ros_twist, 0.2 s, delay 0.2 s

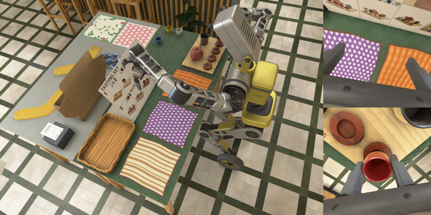R 256 -365 66, 0 0 -100, 80 -59 0, 46. L 520 237 220, 0 0 -100, 0 -100 0, 110. Base. Camera 34 868 1186, 29 -44 -85, -91 -40 -10

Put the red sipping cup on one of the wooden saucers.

right_twist: {linear: {x: 0.000, y: 0.000, z: -0.002}, angular: {x: -0.03, y: -0.03, z: 0.00}}
right_gripper: {position: 0.043}
left_twist: {linear: {x: 0.000, y: 0.000, z: 0.000}, angular: {x: 0.00, y: 0.00, z: 0.00}}
left_gripper: {position: 0.110}
cmd_vel: {linear: {x: 0.000, y: 0.000}, angular: {z: 0.00}}
